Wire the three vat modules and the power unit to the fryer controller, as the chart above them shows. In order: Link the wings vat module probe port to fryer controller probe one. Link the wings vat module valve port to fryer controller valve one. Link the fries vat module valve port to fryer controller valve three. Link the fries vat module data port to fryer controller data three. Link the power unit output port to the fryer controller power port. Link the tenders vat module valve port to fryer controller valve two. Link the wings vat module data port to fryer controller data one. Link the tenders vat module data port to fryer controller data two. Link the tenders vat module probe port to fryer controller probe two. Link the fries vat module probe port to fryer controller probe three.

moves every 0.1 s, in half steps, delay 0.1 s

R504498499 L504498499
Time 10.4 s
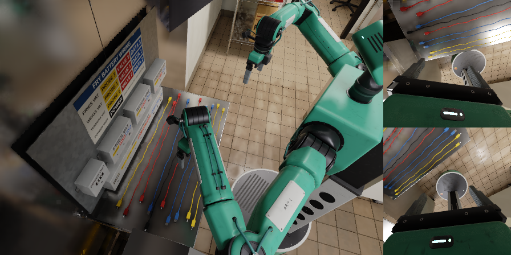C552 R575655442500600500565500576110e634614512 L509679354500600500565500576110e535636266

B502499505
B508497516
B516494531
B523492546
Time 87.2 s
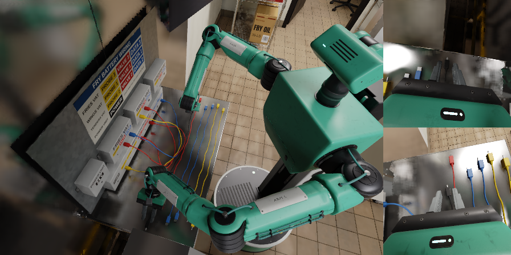C552 R515749479516579560597500475028e538653517 L464746311483579441404500528028e534661287

hold
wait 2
L502498499
R500496498 L501498496
hold
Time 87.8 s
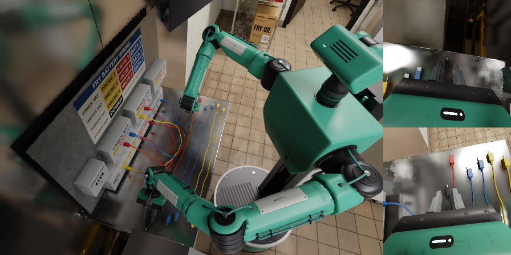C552 R515749479515579560597500476028e539653517 L464746311483579441404500528028e534661287

L503500497
hold
hold
R505514505500496500497 L499514496
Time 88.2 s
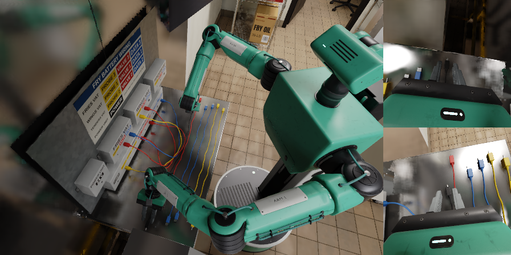C552 R515749479515579560597500476028e539653517 L464746311483579441404500528028e534661286

R505532512500492500500 L498532493
R505540512 L499542496502500500500
R502540507501496502500 L499538498
R501530502e496526493 L500528498
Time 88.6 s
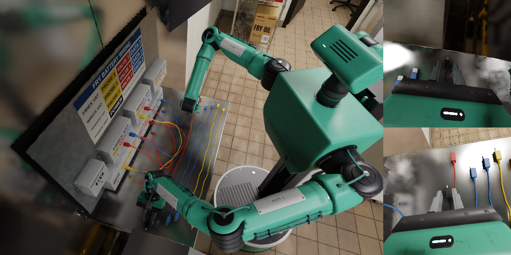C552 R515757482512579561598500480025e537656515 L463755310483579441404500528028e534667288

R502516499500498500500e502518500 L502516499500500502500
R504508499e500512498 L504506499
Re499508498
hold
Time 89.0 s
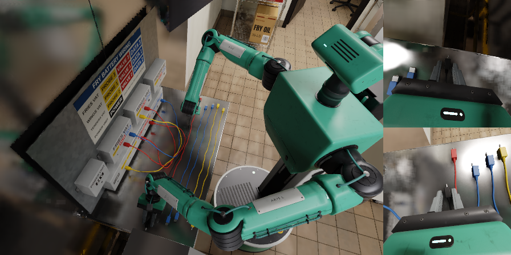C552 R515758482512578561598500481024e538658515 L463757310482579441404499528028e534668289

hold
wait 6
R502506500498502501476 L502502499
hold
hold
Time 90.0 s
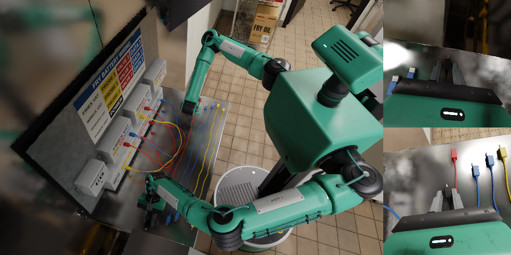C552 R515759482513578561598499480025e538659515 L463757310482579441404500528028e534669289

hold
hold
hold
hold
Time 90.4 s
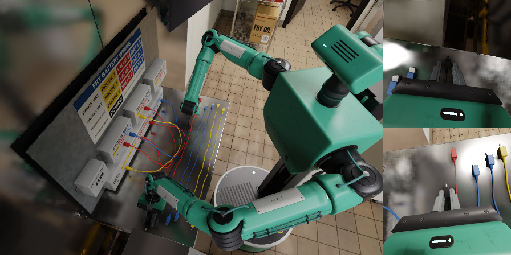C552 R515759482513578561598499480014e538659515 L463757310482579441404500528028e534669289

R502504500500500502500
hold
hold
L502502499500500500472
hold
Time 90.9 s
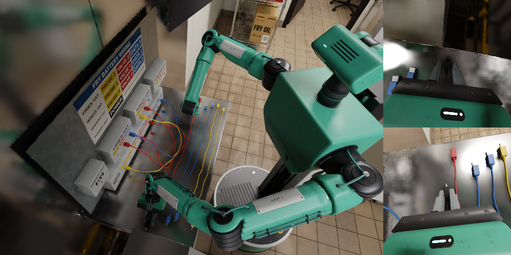C552 R515759482512578561598500480014e538659515 L463757310482579441404500528028e534669290

hold
hold
R502500499 L500498500
R503494497 L501488502
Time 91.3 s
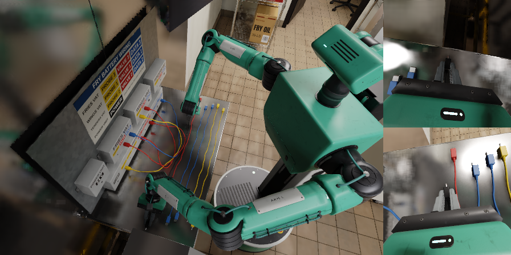C552 R515759482512578561598500480014e538659516 L464757310483578441404500528014e534669290

R501482494500498500500 L502474507502502500500
R498466489500496500500 L504460509502506500500e495470495
R497458485500492502500 L503454513500516500500
R496458485500486500500 L498452516500524500500
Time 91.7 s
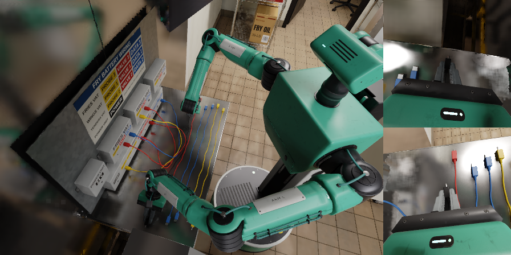C552 R514753480510579561599500484014e539657517 L464749312479579442406500534014e534662287

R492462484500480500500 L494456517500530500500
R488460483502476500500 L491456518500534500500
R490462483502472500500 L491456518500534500500
R489462485500472500500 L491456518500536500500e505462481
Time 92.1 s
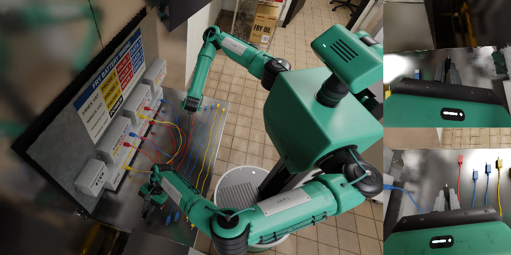C552 R512745476499579562600500502014e540654517 L461740317465579449417500556014e534655282

R489462485500472500500 L493458519502536500500e505462481
R488460483500472500500 L493458519501534502500e507464479
R490462483502472500500 L493458519500534502500
R490462483502472500500 L493456519500536500500
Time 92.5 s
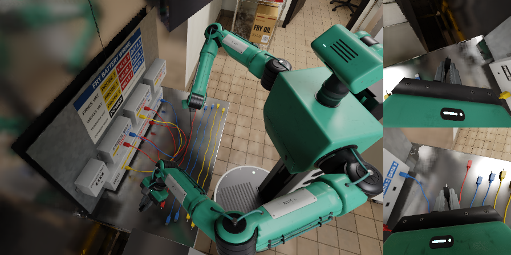C552 R509738473487579560598500521014e541652519 L460732321454579459433499574014e535648279

R490462483500474500500 L493456519500536500500
R488462481500474500500 L493456519500536500500
R488462481500472500500 L495460521502536500500e511470482
R488462481500472500500e507486506 L495468521502534500500
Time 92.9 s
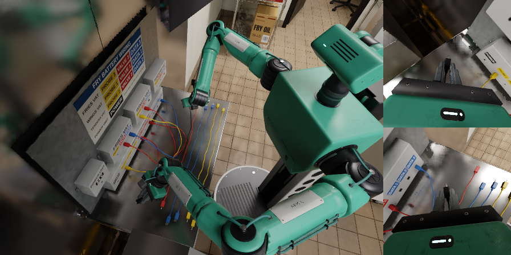C552 R506729469474579556590500543014e544649521 L458722326444579475459500591014e538639273

R490462483500472500500e508486508 L494480525500534500500
R490462481501472502500e511488507 L492496531500536500500
R490464481501472502500 L492510535501536502500
R487464478500472500500 L491520537501536502500
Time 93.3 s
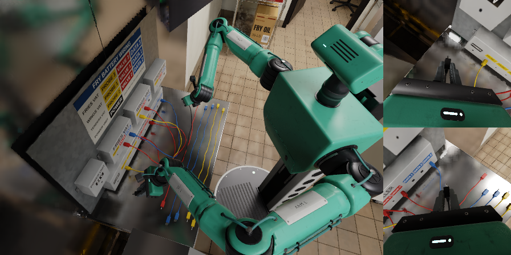C552 R503721465462578549579500562014e547646522 L455721333439579491485500599014e539638271

R486470474500474500500 L493524537500536500500
R483476469500474500500 L493524539500536500500
R482480465500472500500 L491526539502534500500
R480482462500472500500 L489526538502532500500e491514518
